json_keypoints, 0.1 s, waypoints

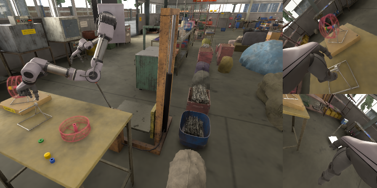R 379 -440 147, 0 0 -100, 100 0 0, 96, tips 15 -12 123, 26 105 124, 5 106 125, -16 106 122, -40 102 103. L 555 329 157, 0 -1 -100, -83 56 0, 31, tips 15 -15 124, 23 -78 125, 5 -43 74, -11 -40 66, -27 -38 60. Base. Camera 93 1278 625, -22 -85 -49, -97 25 -1
{"right": {"points": [378.4, -440.0, 266.5, 320.5, -440.0, 146.4, 436.5, -440.0, 146.6], "thumb": [15.0, -12.0, 123.1], "index": [25.9, 105.4, 124.4], "middle": [5.0, 106.3, 125.3], "ring": [-16.1, 106.2, 121.7], "little": [-39.7, 102.0, 103.2]}, "left": {"points": [555.3, 330.1, 277.2, 534.1, 343.6, 157.2, 576.3, 315.0, 157.3], "thumb": [15.3, -14.6, 124.3], "index": [23.3, -77.8, 125.3], "middle": [5.0, -43.4, 74.5], "ring": [-11.3, -40.5, 66.4], "little": [-27.1, -37.8, 60.0]}, "base": [0.0, 0.0, 0.000]}

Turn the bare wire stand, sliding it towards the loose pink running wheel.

{"right": {"points": [377.7, -440.1, 266.2, 319.7, -440.1, 146.2, 435.7, -440.1, 146.2]}, "left": {"points": [554.6, 329.6, 275.2, 533.8, 343.4, 155.1, 576.1, 315.2, 155.3], "thumb": [15.3, -14.0, 124.3], "index": [23.0, -77.8, 125.3], "middle": [5.0, -43.7, 74.8], "ring": [-11.1, -39.7, 66.4], "little": [-27.0, -37.7, 60.0]}, "base": [0.5, 0.5, 0.000]}
